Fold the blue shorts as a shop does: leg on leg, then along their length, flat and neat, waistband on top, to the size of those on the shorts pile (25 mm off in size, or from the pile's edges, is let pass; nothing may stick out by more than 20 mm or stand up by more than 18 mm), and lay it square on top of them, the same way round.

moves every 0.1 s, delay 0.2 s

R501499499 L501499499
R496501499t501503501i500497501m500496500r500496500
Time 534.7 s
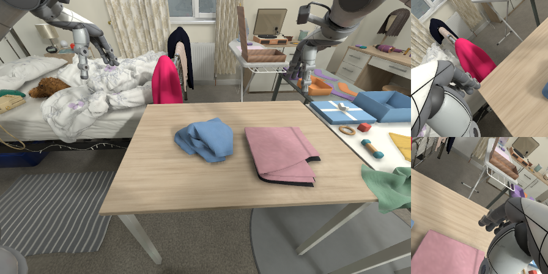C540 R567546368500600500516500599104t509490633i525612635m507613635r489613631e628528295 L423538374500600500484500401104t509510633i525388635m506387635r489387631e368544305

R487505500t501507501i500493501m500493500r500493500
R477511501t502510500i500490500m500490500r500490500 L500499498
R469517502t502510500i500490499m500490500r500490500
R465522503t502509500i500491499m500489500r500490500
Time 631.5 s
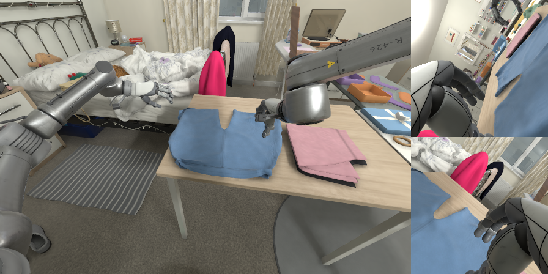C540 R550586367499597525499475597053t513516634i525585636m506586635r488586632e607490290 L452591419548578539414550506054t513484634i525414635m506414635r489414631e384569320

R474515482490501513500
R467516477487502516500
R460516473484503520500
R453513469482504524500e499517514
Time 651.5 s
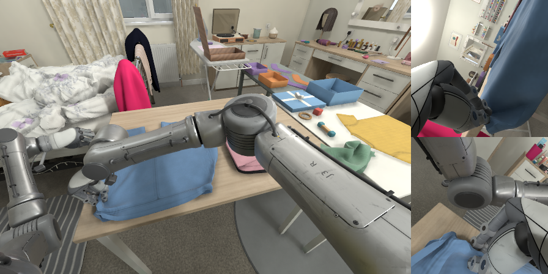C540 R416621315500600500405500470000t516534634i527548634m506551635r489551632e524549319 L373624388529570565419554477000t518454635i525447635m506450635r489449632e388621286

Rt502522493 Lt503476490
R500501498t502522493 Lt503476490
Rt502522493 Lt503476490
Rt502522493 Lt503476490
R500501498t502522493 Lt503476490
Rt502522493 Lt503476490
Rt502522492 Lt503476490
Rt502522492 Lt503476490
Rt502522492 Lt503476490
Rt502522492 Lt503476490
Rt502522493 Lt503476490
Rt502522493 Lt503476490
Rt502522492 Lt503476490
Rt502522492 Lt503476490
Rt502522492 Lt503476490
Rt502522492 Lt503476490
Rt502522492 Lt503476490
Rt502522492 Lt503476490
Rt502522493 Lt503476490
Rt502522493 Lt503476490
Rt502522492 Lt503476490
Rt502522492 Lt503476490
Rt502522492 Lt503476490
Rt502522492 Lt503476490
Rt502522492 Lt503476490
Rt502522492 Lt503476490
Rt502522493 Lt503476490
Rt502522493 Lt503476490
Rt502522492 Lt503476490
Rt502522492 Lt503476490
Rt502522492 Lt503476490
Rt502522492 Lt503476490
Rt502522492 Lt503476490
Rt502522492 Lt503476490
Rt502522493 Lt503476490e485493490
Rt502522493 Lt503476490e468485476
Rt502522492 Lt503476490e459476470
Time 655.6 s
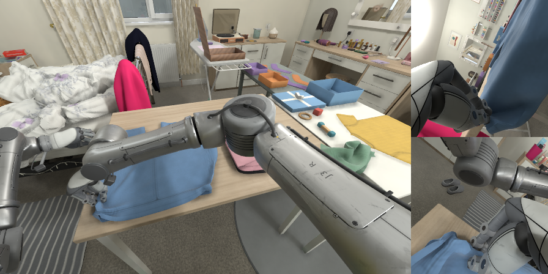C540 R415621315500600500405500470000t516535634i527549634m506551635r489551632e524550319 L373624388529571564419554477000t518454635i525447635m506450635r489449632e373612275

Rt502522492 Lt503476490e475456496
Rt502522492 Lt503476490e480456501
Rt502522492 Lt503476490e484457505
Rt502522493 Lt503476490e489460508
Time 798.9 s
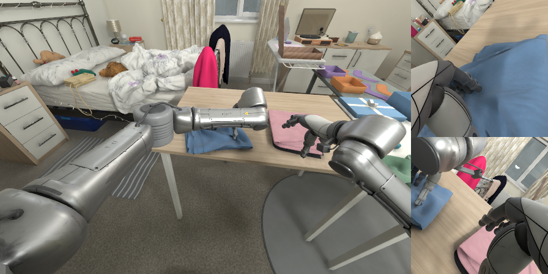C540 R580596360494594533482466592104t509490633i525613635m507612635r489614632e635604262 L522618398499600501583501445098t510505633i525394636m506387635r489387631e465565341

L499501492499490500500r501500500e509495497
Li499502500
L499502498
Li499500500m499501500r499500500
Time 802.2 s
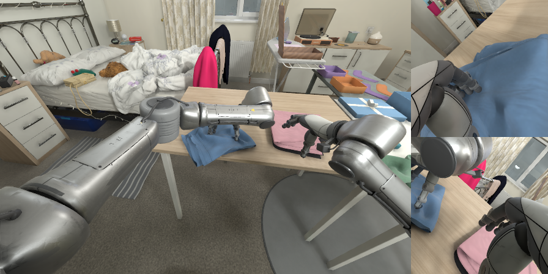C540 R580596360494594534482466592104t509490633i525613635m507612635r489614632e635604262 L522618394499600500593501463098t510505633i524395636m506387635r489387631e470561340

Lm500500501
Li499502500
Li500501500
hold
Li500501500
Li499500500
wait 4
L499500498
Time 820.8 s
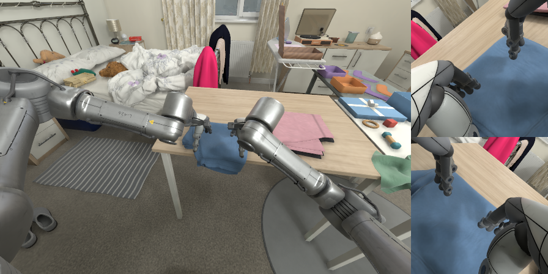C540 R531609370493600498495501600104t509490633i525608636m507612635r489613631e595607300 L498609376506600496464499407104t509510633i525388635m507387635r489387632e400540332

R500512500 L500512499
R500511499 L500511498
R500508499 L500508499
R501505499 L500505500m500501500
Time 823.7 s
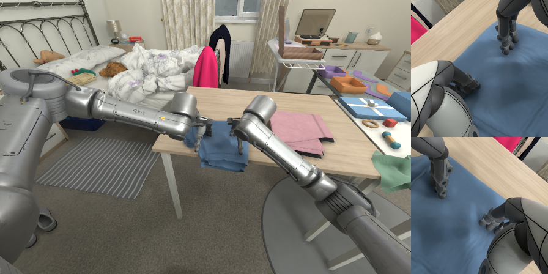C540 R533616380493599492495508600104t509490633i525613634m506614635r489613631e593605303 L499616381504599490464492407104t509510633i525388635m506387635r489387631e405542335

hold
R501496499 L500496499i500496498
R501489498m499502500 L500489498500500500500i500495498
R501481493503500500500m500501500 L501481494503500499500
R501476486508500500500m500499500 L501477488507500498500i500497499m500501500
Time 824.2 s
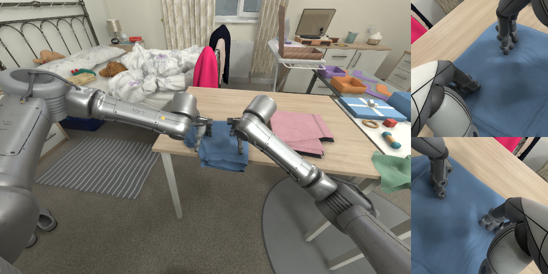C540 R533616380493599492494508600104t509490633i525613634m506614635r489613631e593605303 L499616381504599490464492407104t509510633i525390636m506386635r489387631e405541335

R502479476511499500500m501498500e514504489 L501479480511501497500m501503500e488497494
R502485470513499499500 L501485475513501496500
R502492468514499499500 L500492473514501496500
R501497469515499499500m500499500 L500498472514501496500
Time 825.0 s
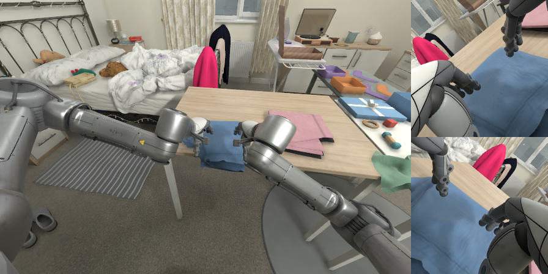C540 R534606363495597523493476597104t509490633i525612634m507613635r489613631e603613291 L499606367512597520463523410104t509510633i524390635m506387635r489387631e396547330

R501504477515499499500 L500505479515501495500
R500505482515499500500 L501506483515501495500
R500509486516500501500e509518466 L501509486514500494500e502532497
R500513488516500502500 L501513488514500494500e503533496
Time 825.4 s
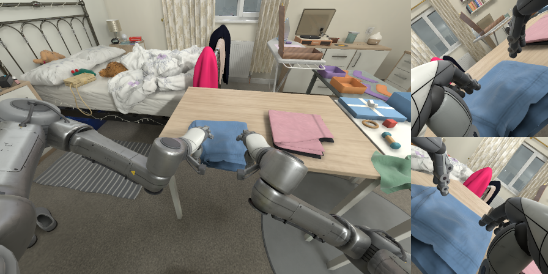C540 R535607352495589545491455589104t509490633i525612634m506613635r489613631e607621278 L499607358519589541464545418104t509510633i524389635m506387635r489387631e394559330

R501516490516500502500 L501517489515500494500e503537494
R500518492515500501500 L501518491514500494500e503535493
R500517494512500501500 L501517494512500494500e503528494
R500514497509499501500 L501513496509500496500
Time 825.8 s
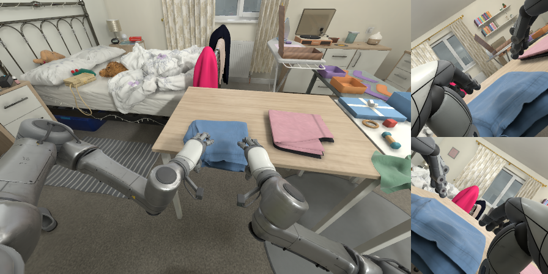C540 R535610348493577564493436576104t509490633i525612634m506613635r489613631e610629263 L500611354526577559469564430104t509510633i524389635m506387635r489387631e395573328

R500508499 L500508498
R500503499502500500500
hold
hold
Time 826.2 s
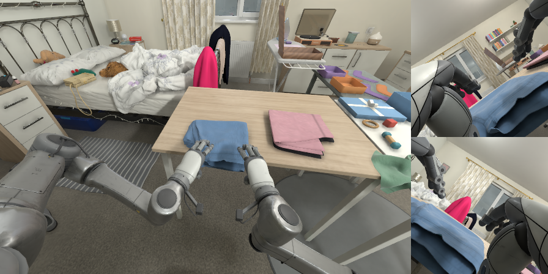C540 R535615347492567574493426567104t509490633i525612634m506613635r489613631e611633252 L500616353530567568473574439104t509510633i524389635m506387635r489387631e396581326

R501502500503500501500 L500503499503500498500
R501507499507500501500 L500507499507500497500
R500512499512500501500 L499512498511500495500
R500514499515500501500 L500514499513500494500
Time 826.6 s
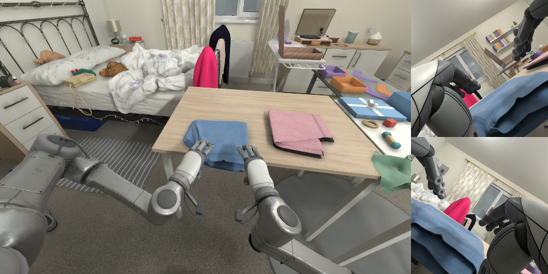C540 R535616347492566575494425565104t509490633i525612634m506613635r489613631e611633250 L500616353531566569474575440104t509510633i524389635m506387635r489387631e396582325

R500516500516500502500 L500516500515500494500e508521495
R500517502516499502500 L502516502515500494500e511519497
R498517509514499501500 L505515508512501494500e513516499
R498513517511499501500 L509512516509500495500e515512502
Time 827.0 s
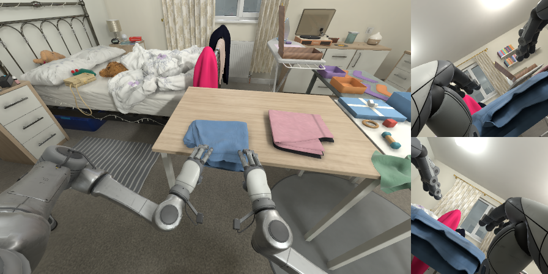C540 R535621347492550586495413549104t509490633i525612634m506613635r489613631e608637240 L500621353535549580480587455104t509510633i524389635m506387635r489387631e398591323

R498507523507499501500 L511507521506500497500e515505505
R499502525 L511502522
R499499524 L510499522
R499498523 L509499521
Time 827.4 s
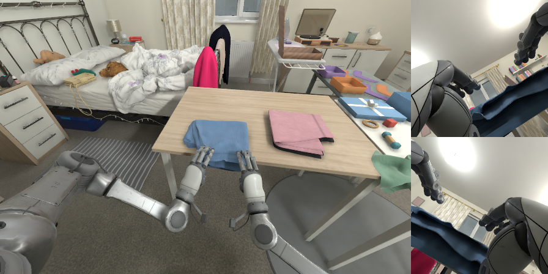C540 R534626354490535593496406534104t509490633i525612634m506613635r489613631e607637243 L504626359538535586486594468104t509510633i524389635m506387635r489387631e404596323

R500498519 L508499518
R501499514 L506499512e507496506
R501499506 L503498506
R500498501
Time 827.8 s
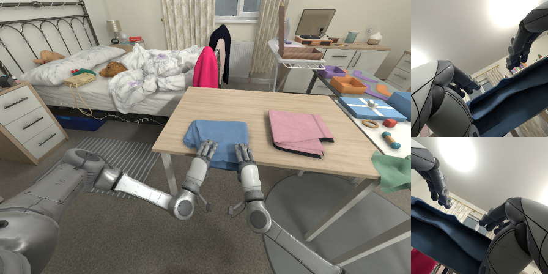C540 R534626364490534593496406534104t509490633i525612634m506613635r489613631e605636251 L507626368539534586486594468104t509510633i524389635m506387635r489387631e407595325

hold
hold
hold
hold
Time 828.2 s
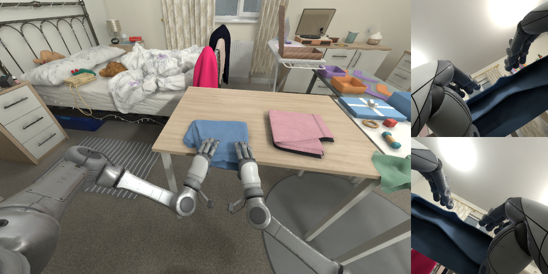C540 R534626366490534593496406534104t509490633i525612634m506613635r489613631e605636252 L508626370538535586486594468104t509510633i524389635m506387635r489387631e408594327

R501499498t501506501i500493501m500496500r500496500 L498499498t501493501i500502500m500504500r500503500
R501498498t501507501i500492501m500495500r500495500 L497498498t501491501i500503500m500505500r500505500
R500497497t501506500i500493500m500495500r500495500 L498497498t501492501m500505500
R500497497499501500500t501504500i500495500m500494500r500495500 L499497497t501494500m500505500r500505500
R500498497t501504500i500495500m500495500r500495500 L500497497500500501500t501495500i501496498m500505500r500505500
R500498497t501505500i500494500m500495500r500495500 L500498497499500501500t501495500i501496498m500505500r500505500
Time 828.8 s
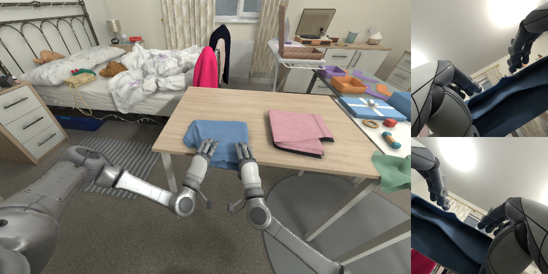C540 R534625365490534593496406534093t510496634i524604635m506608635r489608631e605636252 L507625370538535586486594468092t510502634i524396637m506392635r489391631e407594326

R500498497t501505500i500495500m500495500r500495500 L500498497t501494500i501491497m500505500r500505500
R500497497499500500500t501505500i500495500m500495500r500495500 L499497497t501494500m500505500r500505500
R500497497t501505500i500495500m500495500r500495500 L499496497t501494500m500505500r500505500
R499496496t501505500i500495500m500495500r500495500 L499496497t501495500m500505500r500505500
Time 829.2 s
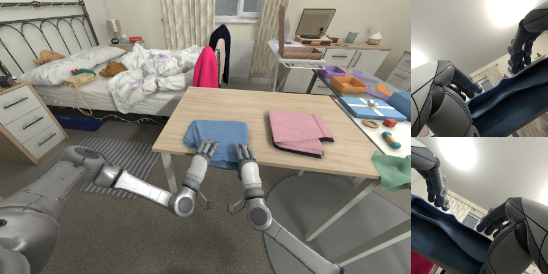C540 R534625364491535593497406535081t511502634i524597635m506601635r489602631e605637251 L507625369538536585485593467083t511496634i525396637m506398635r489397631e407593326

R500496496t501505500i500495500m500495500r500495500 L500497496499500500500t501495500m500505500r500505500
R500496497t501505500i500495500m500495500r500495500 L500497496t501495500m500505500r500505500
R500496497499500500500t501505500i500495500m500495500r500495500 L499496496t501496500m500505500r500505500
R499496496t501505500i500495500m500495500r500495500 L499496497t501496500m500505500r500505500
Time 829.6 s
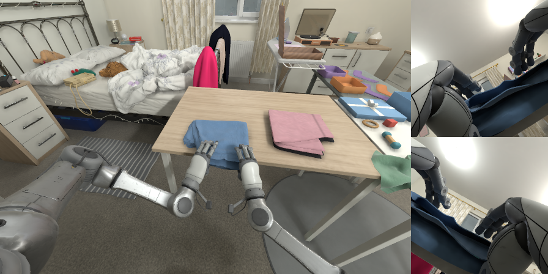C540 R534624363491536593497407536069t512508634i524591635m506595635r489595631e604637250 L507624368538536585485593467075t512490634i525392636m506405635r489404631e406593326

R499496496t501505500i500495500m500495500r500495500 L499496496500500501500m500505500r500505500
R500497496t501504500i500495500m500495500r500495500 L499496496499500501500t500497500m500505500r500505500
R500496497499500500500t501504500i501495500m500495500r500495500 L499496497t500497500m500505500r500505500
R500495497498500499500t501504500i501495500m500495500r500495500 L499496497499500500500m500505500r500505500
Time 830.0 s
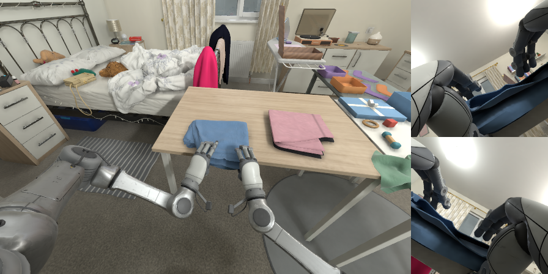C540 R534623362491537592497407537056t513514634i524585635m506589635r489589631e604637249 L507623366538537585485593466067t513485634i525392636m506411635r489410631e405593326

R500495497498500499500t501504500i500495500m500495500r500495500 L500495497498500501500t500497500m500505500r500505500
R500496496498500500500t501504500i500495500m500495500r500495500 L500495497498500501500m500505500r500505500
R500496496i500495500m500495500r500495500 L500495497498500501500t500498500m500505500r500505500
R500496497498500500500t501503500i500495500m500495500r500495500 L499496497t500498500m500505500r499505500
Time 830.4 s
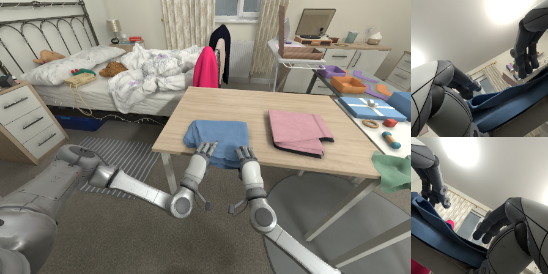C540 R534621361491539591496408539045t513518634i525578635m506582635r489583631e604638248 L506621365537539584484592464061t513483634i525392636m506417635r489417631e404592326

R500495497t500503500i500495500m500495500r499495500 L499496497499500501500t500497500m500505500r499505500
R499495497498500500500t501503500i500495500m500495500r499495500 L499495497498500501500m500505500r500505500e500494502
R500495498t501504500i500495500m500495500r500495500 L500495497t500497500m500505500r500505500
R500496499498500499500i500495500m500495500r500495500 L500495498498500501500m500505500r500505500
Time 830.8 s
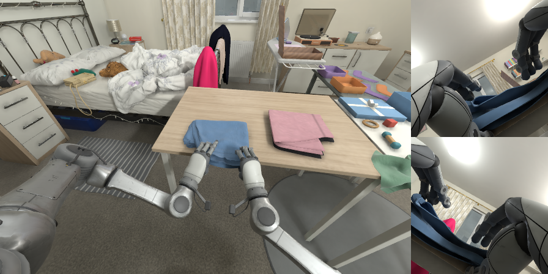C540 R534620360491542590496409542035t514522634i525572635m506576635r489576631e604638247 L506620364537542583483591462056t514480634i525392636m506424635r488423631e403591326

R500496499498500499500t501504501i500495500m500495500r500495500 L500496499t500497500m500505500r500505500
R500495499498500500500i500495500m500495500r500495500 L500495500499500501500m500505500r500505500
R500495499498500500500t501504500i500495500m500495500r500495500 L500496499498500501500t500497500m500505500r500505500
R500496499498500500500t501506500i500495500m500495500r500495500 L500496499t500497500m500505500r500505500
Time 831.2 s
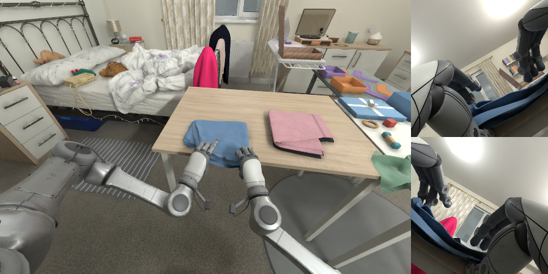C540 R534619359491545589495411544025t515526634i525566635m506569635r488570631e604638248 L506619364536545582482589459050t514478634i525392636m506430635r488430631e403589327

R500497499t501506500i500494500m500495500r500495500 L500497499498500500500m500505500r500505500
R501499500498500500500t501505500i500494500m500495500r500495500 L500498500t500497500m500505500r500505500
Rt501506500i500494500m500495500r500495500 L500499501498500501500t500497500m500505500r500505500
R501499500498500500500t501506500i500494499m500495500r500495500 Lt500497500m500505500r500505500
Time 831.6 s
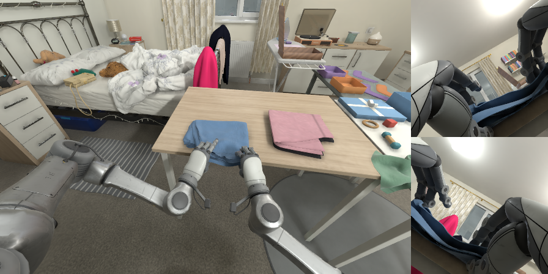C540 R534618359491547588495412547013t515532634i525559636m506563635r489563631e604638248 L506618364536547581481588457044t514475634i525392636m506437635r489436631e402588327

R500499500498500499500t501506500m500495500r500495500 L499499500499500501500t501497500m500505500r500505500
R500499500498500500500t501507500m500495500r500495500 L499499500498500501500t501497500m500505500r500506500
R500499500498500500500t501504500m500494500r500495500 L500500501498500501500t501496500m500505500r500506500
R500500500t501508498i498495498m500497499r500496500 L500500500498500501500m500505500
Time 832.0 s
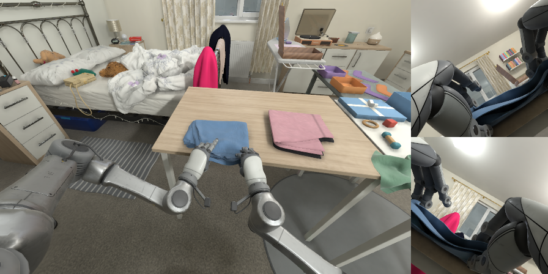C540 R534618360491550586495413550004t516536635i526554636m506558636r489557631e604637249 L506618364535549579480587455038t515472634i525392636m506443636r489442632e402587327

R500500500498500499500t502517495i497491497m500495497 L500499500t501496501
R501499501t503526491i496487494m500493495 L500498500499500501500t501496500
R501498500499500500500t503528490i496485494m500491495e503497505 Lt501495500
Rt503527490 L501499500499500500500t501494500
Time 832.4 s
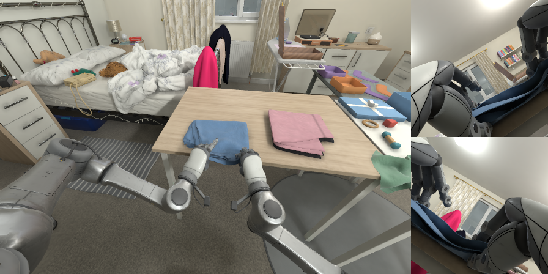C540 R534618360491552585494415552002t516536636i526554636m506556637r488552632e605637250 L506618365535552578479585452033t515469634i525392636m506448636r489448632e401586327

R500499499t503527490 Lt501494500
Rt503527490i493488495 L500499499t501493500
Rt503527490 Lt501492499
Rt503527490 Lt501495499i500496499r500492501
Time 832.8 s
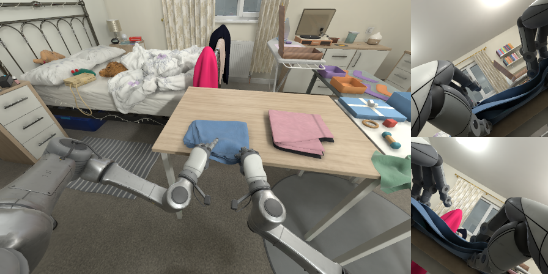C540 R534618360491553584494415553001t516537635i529552635m508556636r488552632e605636251 L506618365535553577479585451030t516466635i525392636m506447637r489448632e401586327

Rt503527490 Lt501487496i500501501m500506497r500476500
Rt503527490 Lt502480493i500507502m500509495
Rt503527490 Lt503476490i499511502m499510494
Rt503527490 Lt502478491
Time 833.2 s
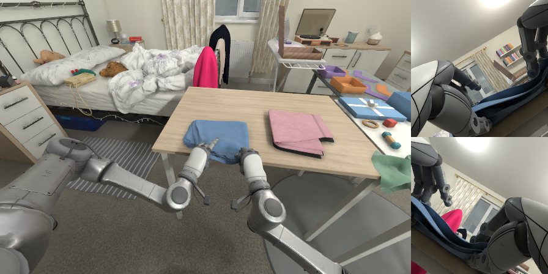C540 R534618360491553584494415553001t516537635i529552635m508556636r488552632e605636251 L506618365535553577479585451028t516463635i525391636m507445637r488439632e401586327

Rt503527490 Lt502480492
Rt503527490 Lt501483494
Rt503527490 Lt501485494
Rt503527490 Lt501486494
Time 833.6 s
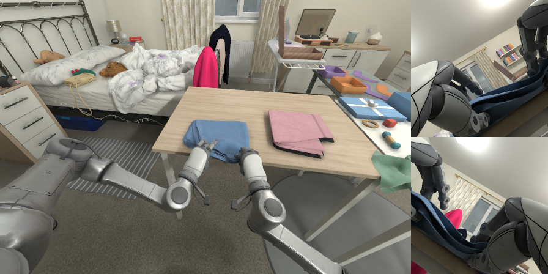C540 R534618360491553584494415553001t516537635i529552635m508556636r488552632e605636251 L506618365535553577479585451015t518454632i524402638m506442638r489424632e401586327

R500498499t503527490 L500498499t501486494
R500493500t503527490 L500493499t501486494e501494503
R500486501t503527490 L500487500t501486494
R501478502499500500500t503527490 L501480502t501486494
R501473503t503527490 L501474504499500501500t501486494
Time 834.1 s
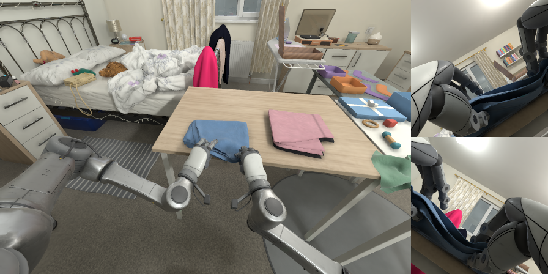C540 R534616360491553584494415553001t516537635i529552635m508556636r489552632e605636252 L506616365535553577479585451015t518453632i524402638m506442638r489424632e401585327

R501470505498500499500t503527490e505487524 L501471505498500501500t501486494e497478506
R502469507497500499500t503527490e506484529 L501471506497500501500t501486494e498476506
R502470508495500499500t503527490e505482532 L502471508496500502500t501486494e498475506
R501470510494500500500t503527490e504480533 L502472510494500503500t501486494e497474505
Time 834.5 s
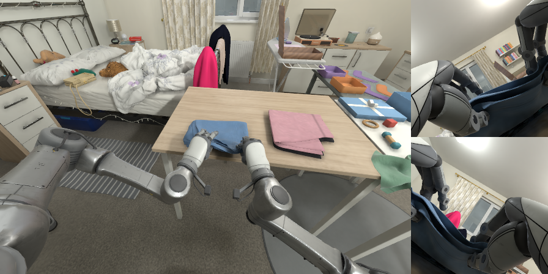C540 R535605363491555583494417555001t516537635i529552635m508556636r489552632e607633259 L506606367534555576478583450015t518453632i524402638m506442638r489424632e400578329

R502470512493501499500t503527490e503478534 L502472511494500503500t501486494e498472505
R502471513493501499500t503527490i493489495e502476534 L502472512494500503500t501486494e498472504
R502473514493500499500t503527490e502475533 L502473513494500503500t501486494e499472504
R503473516493500499500t503527490e502473532 L503474514493500503500t501486494e500471503
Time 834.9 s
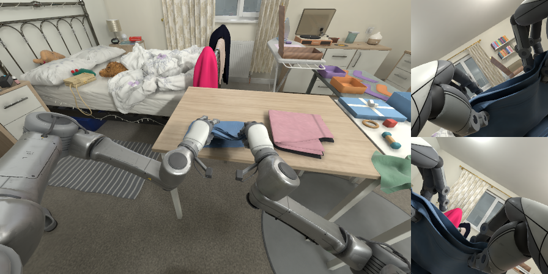C540 R535594367492563577493422563001t516537635i529551635m508556636r489552632e608625272 L507595372532563571474578443015t518453632i524402638m506442638r489424632e399567331

R504473517492500499500t503527490i495487495e501471532 L503474516493500503500t501486494e501470503
R503474518491500499500t503527490e500470531 L503475517492500503500t501486494e502469502
R503476519491500499500t503527490e499469529 L503477518492500504500t501486494
R503477521491500499500t503527490e498469527 L504478519492500504500t501486494
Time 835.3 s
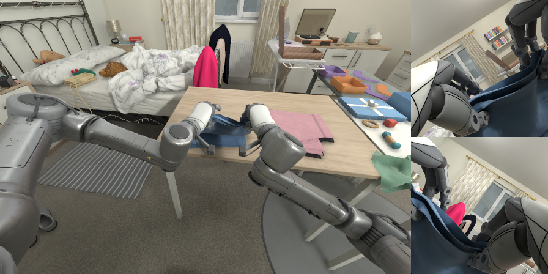C540 R536583374493571570492430571001t516537635i526553635m508556636r489552632e609613286 L508585378529571564471570435015t518453632i524402638m506442638r489424632e399555332

R504478522491501499500t503527490e497469526 L504479521492500504500t501486494
R504479523491501499500t503527490e497470524 L504479522492500504500t501486494
R505480524491500499500t503527490 L504480522492500503500t501486494
R505482525492500499500t503527490 L504482523492500503500t501486494
